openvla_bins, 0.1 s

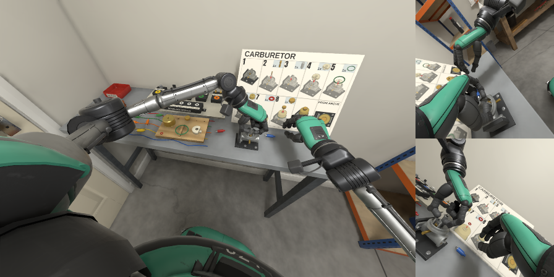R 279 -31 485, -1 -3 100, -7 -100 -3, 8, tips 15 35 124, 21 58 125, 4 58 125, -12 59 122, -28 61 110. L 167 -21 526, 10 65 76, -97 -10 22, 5, tips 19 -31 106, 20 -59 108, 7 -44 66, -10 -41 59, -21 -41 54. Base. Head 21 45. Camera 467, -3 -64 -77

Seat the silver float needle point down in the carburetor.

128 128 128 128 128 128 21 128 128 128 128 128 128 128 128 128 128 128 128 128 128 128 128 126 126 128 128 128 15 128 127 127 128 129 127 128 128 128 128 128 128 128 128 128 128 128 128 128 128
